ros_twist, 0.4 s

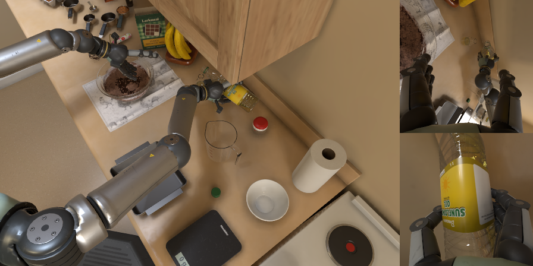R 807 -561 106, 55 -76 -34, -4 38 -92, 63, tips 0 -40 144, 23 44 146, 0 41 146, -23 32 146. L 761 -196 237, 30 -68 -67, 5 -69 72, 126, tips 0 76 145, 23 -74 147, 0 -74 147, -23 -74 147. Camera 40 -561 1044, 49 10 -87, 17 -98 -2

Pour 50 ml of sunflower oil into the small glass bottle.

right_twist: {linear: {x: -0.070, y: 0.005, z: 0.147}, angular: {x: 0.44, y: -0.35, z: -0.20}}
right_gripper: {position: 0.048}
right_thumb: {thumb_x: 0.000, thumb_y: 0.000, thumb_z: 0.000}
right_index: {index_x: 0.000, index_y: 0.000, index_z: 0.000}
right_middle: {middle_x: 0.000, middle_y: 0.000, middle_z: 0.000}
right_ring: {ring_x: 0.000, ring_y: 0.000, ring_z: 0.000}
left_twist: {linear: {x: 0.000, y: 0.000, z: 0.000}, angular: {x: 0.00, y: 0.00, z: 0.00}}
left_gripper: {position: 0.126}
left_thumb: {thumb_x: 0.000, thumb_y: 0.000, thumb_z: 0.000}
left_index: {index_x: 0.000, index_y: 0.000, index_z: 0.000}
left_middle: {middle_x: 0.000, middle_y: 0.000, middle_z: 0.000}
left_ring: {ring_x: 0.000, ring_y: 0.000, ring_z: 0.000}
